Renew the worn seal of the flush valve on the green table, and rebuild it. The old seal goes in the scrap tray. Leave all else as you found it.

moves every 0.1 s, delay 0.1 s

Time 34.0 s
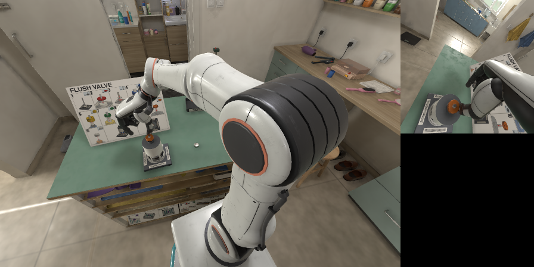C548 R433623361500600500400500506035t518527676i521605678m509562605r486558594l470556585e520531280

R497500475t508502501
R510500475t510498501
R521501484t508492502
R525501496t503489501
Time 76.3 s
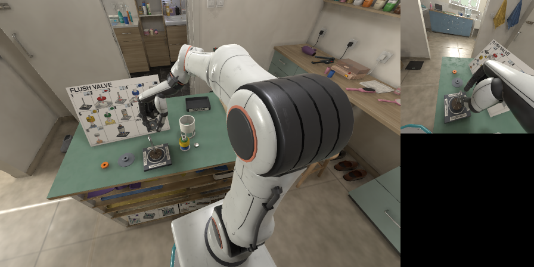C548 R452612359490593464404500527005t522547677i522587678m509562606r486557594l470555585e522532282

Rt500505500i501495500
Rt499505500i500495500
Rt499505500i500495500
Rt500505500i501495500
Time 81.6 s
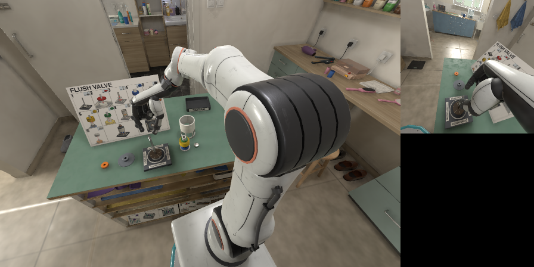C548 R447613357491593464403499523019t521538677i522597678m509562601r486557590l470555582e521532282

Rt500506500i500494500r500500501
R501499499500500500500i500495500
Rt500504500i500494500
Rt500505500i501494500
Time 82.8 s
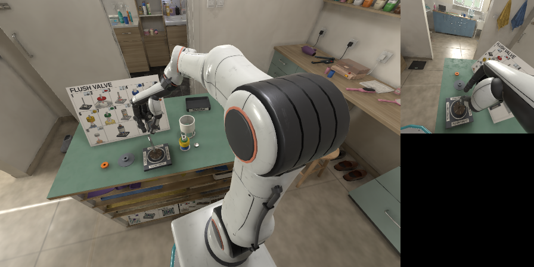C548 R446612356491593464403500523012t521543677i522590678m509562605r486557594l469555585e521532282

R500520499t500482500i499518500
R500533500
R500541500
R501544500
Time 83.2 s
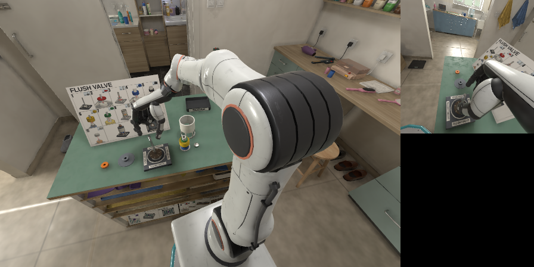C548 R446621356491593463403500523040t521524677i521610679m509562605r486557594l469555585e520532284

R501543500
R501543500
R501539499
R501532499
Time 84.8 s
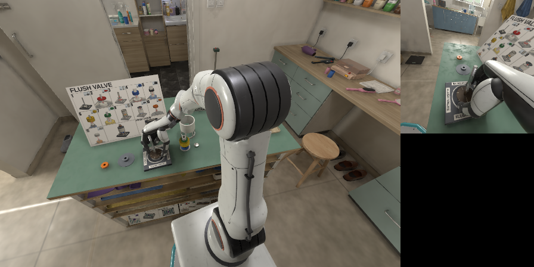C548 R446652356491593464403500523033t521529677i521605679m509562605r486557594l469555585e515535297

Rt501512497i502488497m500499495r500500496l501501496
Rt501513498i501487498r500500496
Rm500500495r500500496l501501496
Rm500500495r500500496
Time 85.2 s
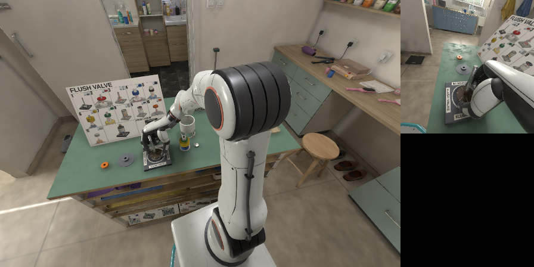C548 R446652356491593464403500523031t521530676i522604678m509561600r486557590l470556581e515535297

Rr500501496l501501497
Rm500500496r500501496l500501497
Rm500500496r500501496l500501497
hold
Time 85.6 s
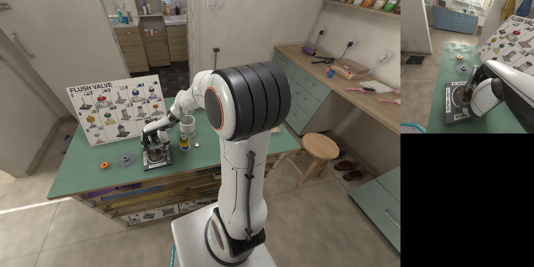C548 R446652356491593464403500523031t521530676i521604678m509562595r486558585l470558577e515535297

Rm500501496r500501496l500501497
R501497499
R501494499
R501491500m500501498r499502498l500501498
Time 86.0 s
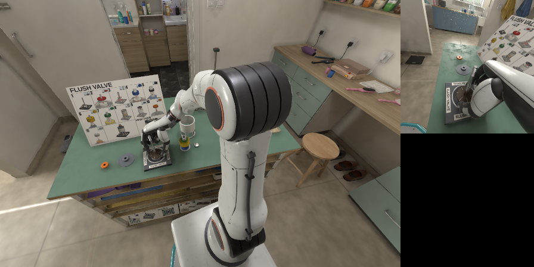C548 R446652356491593464403500523031t521530676i521604678m509563590r486559581l469559573e515535297

R501489500
R501486500
R501484500
R501484500
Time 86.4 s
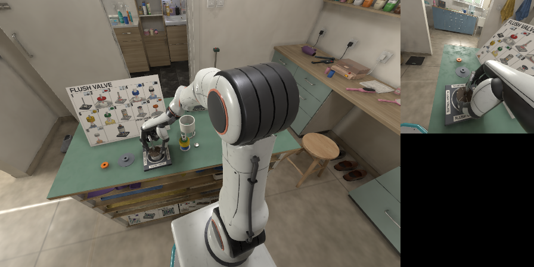C548 R446647356491593464403500523031t521531676i521604678m509564589r486561579l469560572e516534295

R501484500
R501483500
R501483500
R500485500
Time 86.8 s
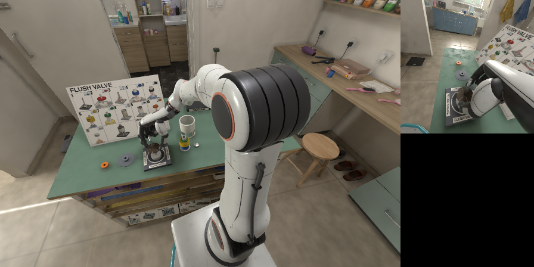C548 R446640356491593464403500523031t521531676i521604678m509564589r486561579l469560572e518533291

R501488499
R501493499
hold
hold
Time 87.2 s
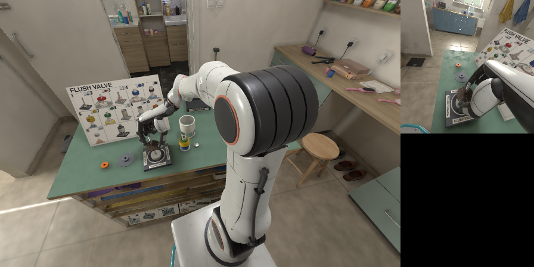C548 R446636356491593464403500523031t521531676i521604678m509564589r486561579l469560572e518533289

hold
R501499500
R501497500
R501493500
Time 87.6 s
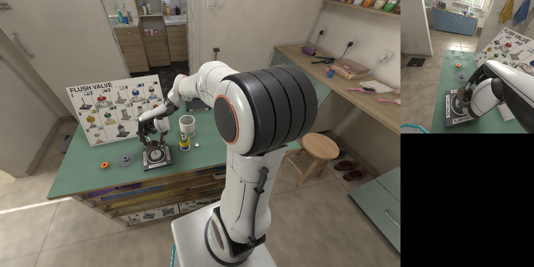C548 R446636356491593464403500523031t521531676i521604678m509564589r486561579l469560572e518533289

R501489500
R501487500
R501486499
R501486499
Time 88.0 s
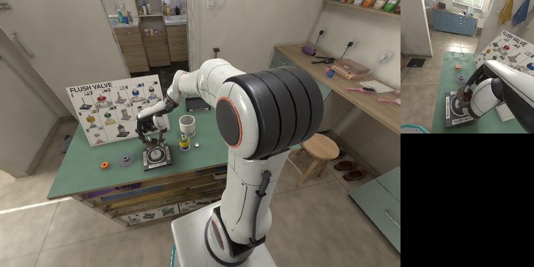C548 R446631356491593464403500523031t521531676i521604678m509564589r486561579l469560572e519532288

R501485500
R501486500
R500486500
R500484500
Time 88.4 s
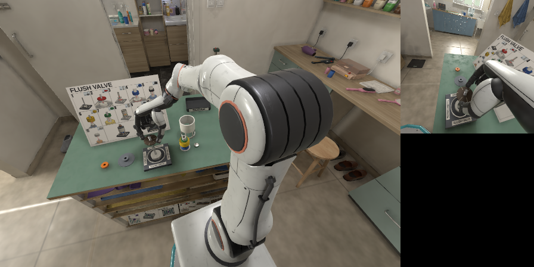C548 R446625356491593464403500523031t521531676i521604678m509564589r486561579l469560572e520532286

R501483500
R501482500
R501481500
R501480499
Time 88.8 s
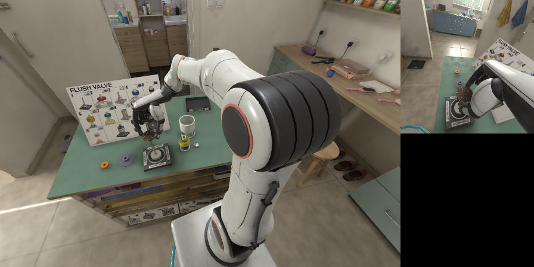C548 R446618356491593464403500523031t521531676i521604678m509564589r486561579l469560572e520532284

R509484504499501500500
R523491512500504500500
R536499520500506500500
R543504524499507500500
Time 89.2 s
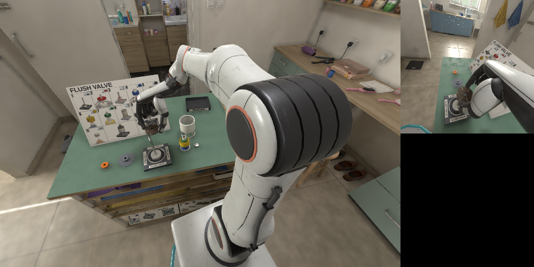C548 R452613360489593465404500527031t521531676i521604678m509564589r486561579l469560572e522532282

R545508527499506500500
R543509527500506499500
R542510529500506499500
R541511531500506499500
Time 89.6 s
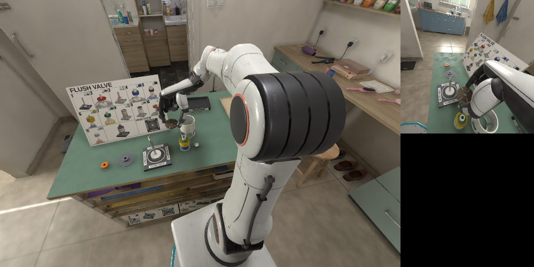C548 R471616372485593465407499537031t521531676i521604678m509564589r486561579l469560572e523532286

R539512533500506499500
R536512535500507499500
R533512538500507499500
R529513541501506499500
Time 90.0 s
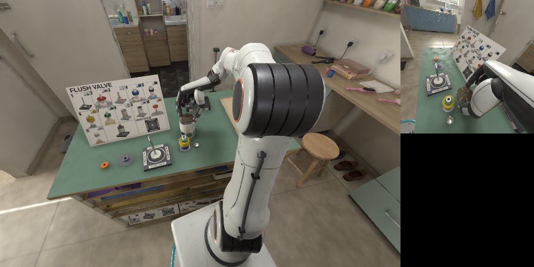C548 R487621387482592466411499546031t521531676i521604678m509564589r486561579l469560572e525534296

R525514543501506499500
R520514545501507499500
R515513547501507499500
R511513548501507499500
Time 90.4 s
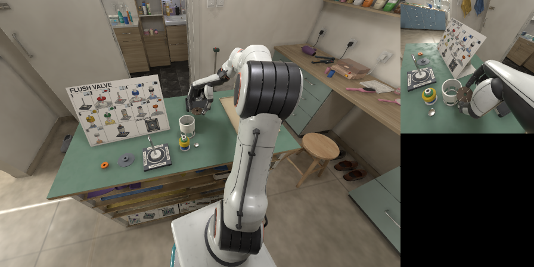C548 R497626406479592467416500555031t521531676i521604678m509564589r486561579l469560572e529540312

R507514548502507500500
R503514548502507500500
R500514548502507500500
R497515548502507500500
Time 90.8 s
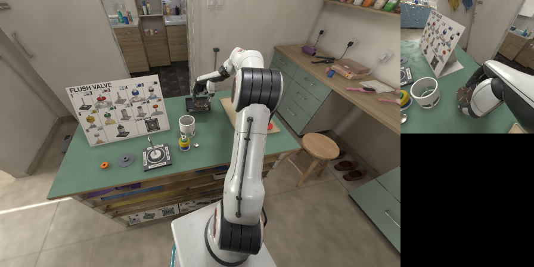C548 R500633427476592469422501562031t521531676i521604678m509564589r486561579l469560572e531550328

R495516548502508500500
R494518548502508500500
R494521544502507500500
R493526539502507500500
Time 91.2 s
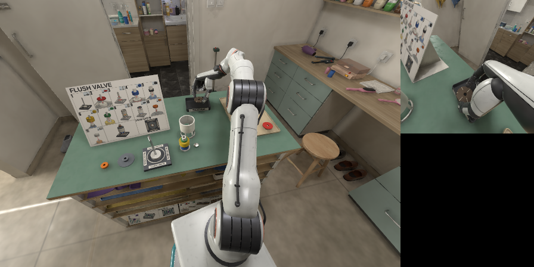C548 R498640448474592471429501570031t521531676i521604678m509564589r486561579l469560572e531566343

R494529528502506500500
R496530513
R499525503
R499516499
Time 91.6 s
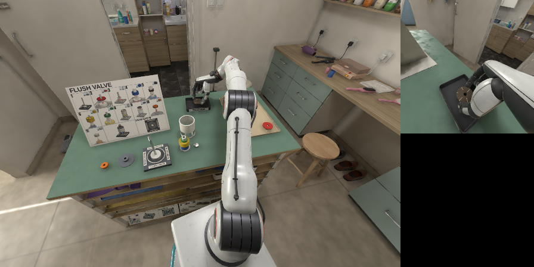C548 R496653458472592473433501574031t521531676i521604678m509564589r486561579l469560572e531580351

R499507499502501500500
hold
hold
hold
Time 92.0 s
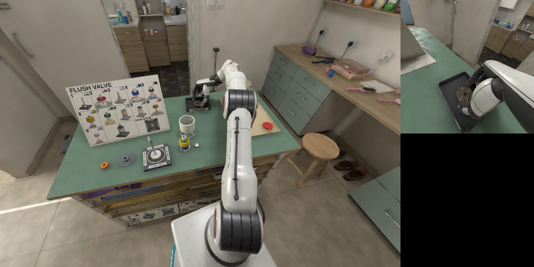C548 R496656458472593475433500575031t521531676i521604678m509564589r486561579l469560572e531579351

R500499499
hold
R499499499
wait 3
R500498498t501506499i501494499
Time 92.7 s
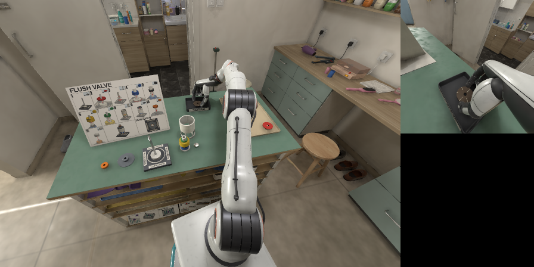C548 R496656458472593475433500575031t521531676i521604678m509564589r486561579l469560572e531579351

Rt500501500i500499500
R500498499t500499500i500501500
R500498499t500498500i500502500
R500494499t500498500i500502500
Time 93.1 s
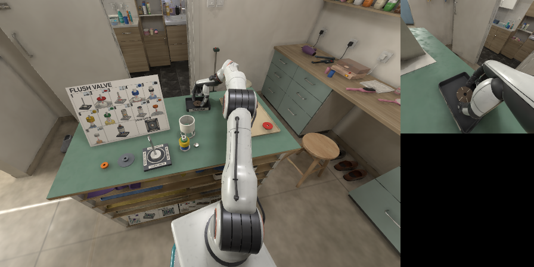C548 R496656458472593475433500575034t521529677i521605678m509564589r486561579l469560572e531578351

R500488499t500497500i500502500
R500481499t500494500i500505500m500499506r500500504l501498505
R503478497m500499508r500498505l500498504
R517482490m499501510r500497510l501497508
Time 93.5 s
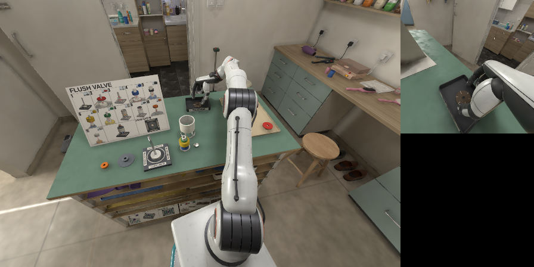C548 R496650458472593475433500575040t521524677i521609678m509563592r486560582l469558574e531577350

R534488483500499500500m499500509l500499505
R545493478t500499500m500499507r500500505l500500504
R548497476499499500500m500498505r500500503l501500502
R548500476m500499503r500500503l501500502
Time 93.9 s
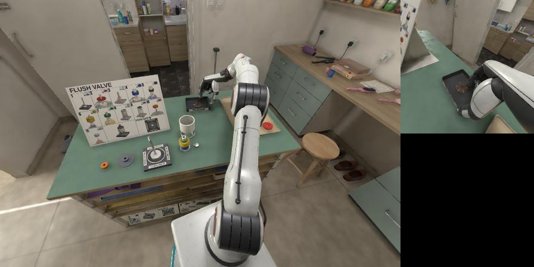C548 R511646451472593476433499574043t521522677i521611678m509562603r486558590l469557581e536570345

R549501476499498500500m500500502l501500502
R549501475r500499502l500500502
R549501475499498500500
R548502475r500500501l501499501
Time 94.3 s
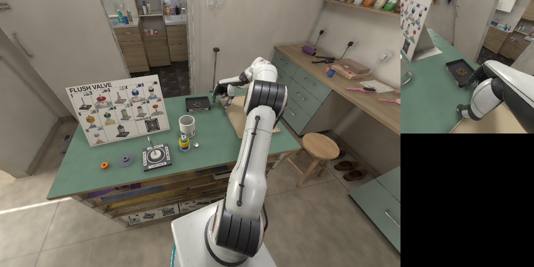C548 R532646441472593476432499573043t521522677i521611678m509562605r486557593l469557583e544565340

R548502476l501499501
R548502476499498499500
R549502476
R548503476
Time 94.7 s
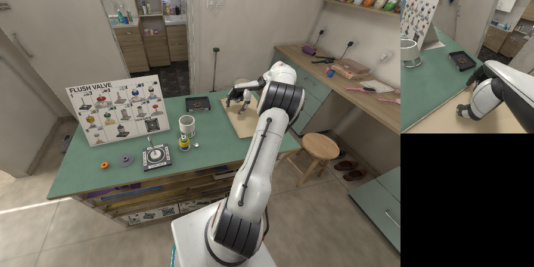C548 R554647431473593475431499572043t521522677i521611678m509562605r486557594l470556584e553564336

R548502476499498500500
R548502475
R549503475
R548503476498498499500
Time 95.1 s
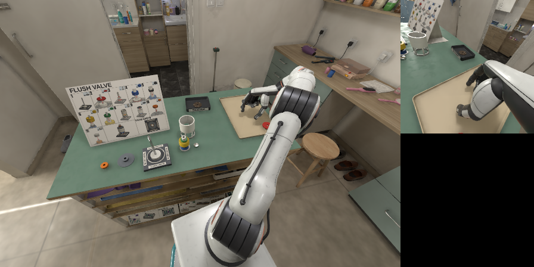C548 R575648420473593475430499571043t521522677i521611678m509562605r486557594l470556584e562566333

R546502476
R540502479
R531502483499499500500
R521502488499498500500
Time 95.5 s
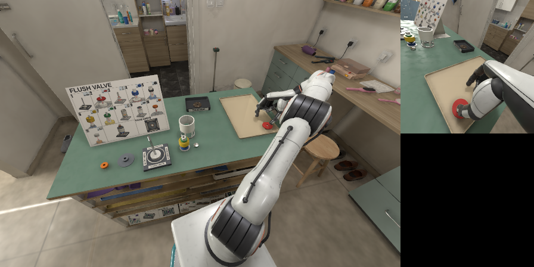C548 R593649411474593474429499570043t521522677i521611678m509562605r486557594l470556584e571572331

R512501493
R505499496
hold
hold
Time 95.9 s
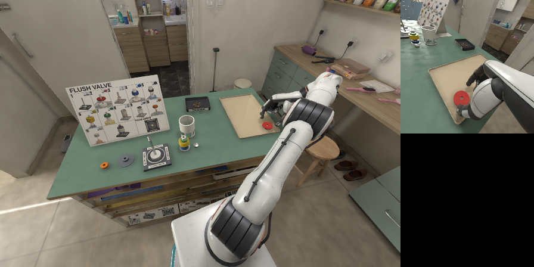C548 R598650409474593473428500569043t521522677i521611678m509562605r486557594l470556584e574575330

hold
hold
hold
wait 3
R499504495
